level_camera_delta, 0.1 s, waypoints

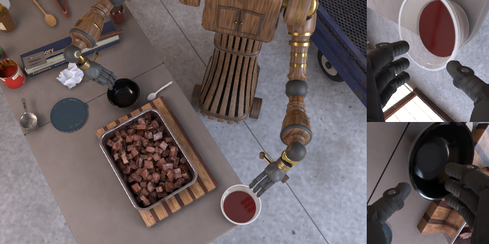R -373 1889 942, 50 85 -17, 81 -53 -27, 43, tips 0 -31 145, 23 30 147, 0 30 147, -23 30 146. L 291 1836 436, -51 75 -41, 60 66 46, 47, tips 0 33 145, 23 -31 146, 0 -31 146, -23 -31 146. Camera 2868, -1 93 37, 100 1 0

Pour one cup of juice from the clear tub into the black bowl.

R500500501500501499501t500500500i500500500m500500500r500500500 L498502503503501500499t500500500i500500500m500500500r500500500
